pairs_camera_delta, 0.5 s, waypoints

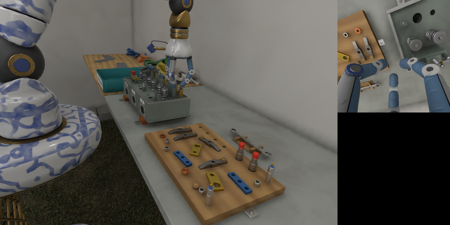R 27 -105 737, -4 91 42, 41 -37 83, 26, tips 0 -21 146, 18 10 147, -18 10 147. Base. Camera 354, 4 -91 -41

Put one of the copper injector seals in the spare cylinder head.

position x=-46 y=+151 z=-67 rotation rx=-1.2 ry=+14.0 rz=+6.7 grip=+1 thumb thumb_x=+0 thumb_y=+0 thumb_z=+0 index index_x=+0 index_y=-1 index_z=+0 middle middle_x=+0 middle_y=+0 middle_z=+0 | base forward=+0 left=+0 turn_left=+0.0
